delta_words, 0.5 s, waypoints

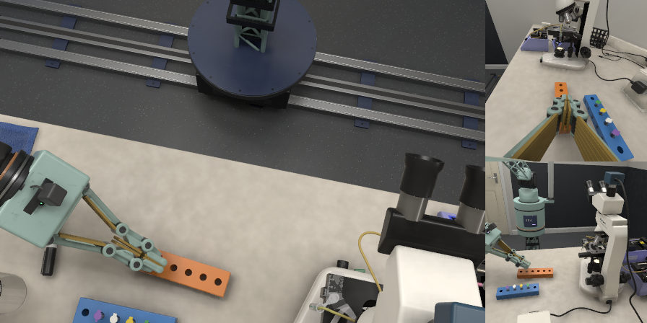R -136 759 79, 72 57 -38, -47 0 -88, 0. Camera 833, 2 95 31, 100 -2 0

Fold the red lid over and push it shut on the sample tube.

R left 1 down 16 near 1 tipaway 0 open 1
